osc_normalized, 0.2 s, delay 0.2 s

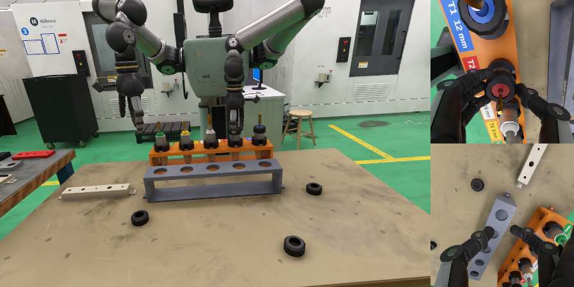R 597 -258 268, 0 1 -100, -87 -49 -1, 23, tips 0 -21 145, 23 103 129, 0 20 147, -23 103 129. L 385 53 167, 0 -1 -100, 98 -22 0, 43, tips 0 28 144, 23 -22 145, 0 -32 147, -23 -23 146. Base. Camera 1265 -28 450, -93 0 -36, 2 100 -5

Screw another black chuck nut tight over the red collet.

[0.000, 0.000, 0.000, 0.000, 0.000, 0.000, 0.63, 0.000, 0.000, 0.000, 0.000, 0.000, 0.000, 0.000, 0.000, 0.000, 0.000, 0.000, 0.000, -0.005, -0.004, -0.001, 0.001, -0.009, -0.607, 0.56, 0.000, 0.000, 0.000, 0.000, 0.000, 0.000, 0.000, 0.000, 0.000, 0.000, 0.000, 0.000, 0.000, 0.000, 0.000]
